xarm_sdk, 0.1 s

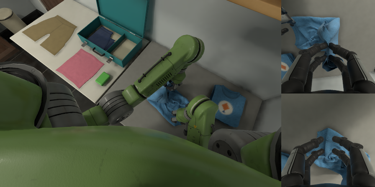R 215 -181 875, -1 0 -100, 0 100 0, 19, tips 18 -18 146, 18 18 147, -18 18 146, -18 -18 146. L 367 -86 973, 0 0 -100, 59 81 0, 0, tips 18 7 147, 18 -9 147, -18 -9 146, -18 7 147. Base. Camera 85 10 1516, 35 7 -94, 20 -98 0
right.set_servo_cartesian([214.6, -181.3, 875.3, 179.9, -0.3, 179.8])
right.set_gripper_position(131)
right.move_thumb(18.2, -17.5, 146.4)
right.move_index(18.4, 17.9, 146.5)
right.move_middle(-18.4, 17.7, 146.5)
right.move_ring(-18.4, -18.1, 146.3)
left.set_servo_cartesian([367.3, -86.2, 972.7, -180.0, -0.1, 143.9])
left.set_gripper_position(0)
left.move_thumb(18.4, 6.8, 147.2)
left.move_index(18.4, -8.6, 147.0)
left.move_middle(-18.4, -9.1, 146.5)
left.move_ring(-18.4, 7.4, 147.3)
base.move(0.0, 0.0, 0.0)

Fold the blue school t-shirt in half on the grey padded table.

right.set_servo_cartesian([214.7, -181.3, 875.3, 179.9, -0.3, 179.8])
right.set_gripper_position(130)
right.move_thumb(18.2, -17.6, 146.4)
right.move_index(18.4, 18.2, 146.4)
right.move_middle(-18.4, 17.9, 146.4)
right.move_ring(-18.4, -17.4, 146.2)
left.set_servo_cartesian([368.7, -80.6, 972.3, -180.0, -0.1, 144.9])
left.set_gripper_position(2)
left.move_thumb(18.3, -21.1, 130.3)
left.move_index(18.4, 29.4, 122.2)
left.move_middle(-18.4, 27.7, 122.7)
left.move_ring(-18.4, -30.5, 121.3)
base.move(0.0, 0.0, -0.8)
